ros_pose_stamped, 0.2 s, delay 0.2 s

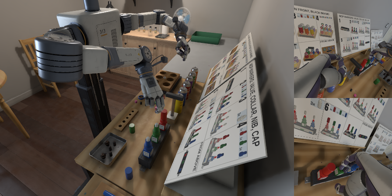R 485 -171 179, 3 3 -100, 78 -63 0, 36, tips 15 21 124, 24 73 125, 6 72 125, -10 40 66, -21 39 59. L 455 154 284, -26 -72 -64, -94 34 0, 0, tips 33 -78 95, 28 -110 121, 5 -40 64, -9 -38 59, -22 -37 55. Base. Camera 684 -635 601, -37 71 -60, 89 46 -1
right_pose: {position: {x: 0.4847, y: -0.1706, z: 0.1787}, orientation: {x: -0.902, y: -0.432, z: -0.017, w: 0.006}}
right_gripper: {position: 0.0361}
right_thumb: {thumb_x: 0.0149, thumb_y: 0.0213, thumb_z: 0.1239}
right_index: {index_x: 0.0236, index_y: 0.0725, index_z: 0.1250}
right_middle: {middle_x: 0.0063, middle_y: 0.0723, middle_z: 0.1253}
right_ring: {ring_x: -0.0100, ring_y: 0.0400, ring_z: 0.0658}
right_little: {little_x: -0.0215, little_y: 0.0394, little_z: 0.0591}
left_pose: {position: {x: 0.4554, y: 0.1542, z: 0.2836}, orientation: {x: 0.519, y: -0.742, z: 0.244, w: 0.346}}
left_gripper: {position: 0.0000}
left_thumb: {thumb_x: 0.0330, thumb_y: -0.0781, thumb_z: 0.0946}
left_index: {index_x: 0.0284, index_y: -0.1104, index_z: 0.1214}
left_middle: {middle_x: 0.0053, middle_y: -0.0405, middle_z: 0.0643}
left_ring: {ring_x: -0.0095, ring_y: -0.0378, ring_z: 0.0587}
left_little: {little_x: -0.0218, little_y: -0.0372, little_z: 0.0547}
base: {forward: 0.0000, left: 0.0000, turn_left: 0.000}

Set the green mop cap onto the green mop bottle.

right_pose: {position: {x: 0.4334, y: -0.1910, z: 0.1541}, orientation: {x: -0.661, y: -0.750, z: -0.010, w: 0.008}}
right_gripper: {position: 0.0365}
right_thumb: {thumb_x: 0.0144, thumb_y: 0.0211, thumb_z: 0.1239}
right_index: {index_x: 0.0236, index_y: 0.0723, index_z: 0.1250}
right_middle: {middle_x: 0.0064, middle_y: 0.0720, middle_z: 0.1256}
right_ring: {ring_x: -0.0101, ring_y: 0.0400, ring_z: 0.0659}
right_little: {little_x: -0.0214, little_y: 0.0397, little_z: 0.0591}
left_pose: {position: {x: 0.4556, y: 0.1535, z: 0.2840}, orientation: {x: 0.519, y: -0.743, z: 0.243, w: 0.346}}
left_thumb: {thumb_x: 0.0331, thumb_y: -0.0781, thumb_z: 0.0946}
left_index: {index_x: 0.0284, index_y: -0.1106, index_z: 0.1212}
left_middle: {middle_x: 0.0054, middle_y: -0.0405, middle_z: 0.0642}
left_ring: {ring_x: -0.0096, ring_y: -0.0375, ring_z: 0.0582}
left_little: {little_x: -0.0219, little_y: -0.0371, little_z: 0.0545}
base: {forward: 0.0000, left: 0.0001, turn_left: 0.000}
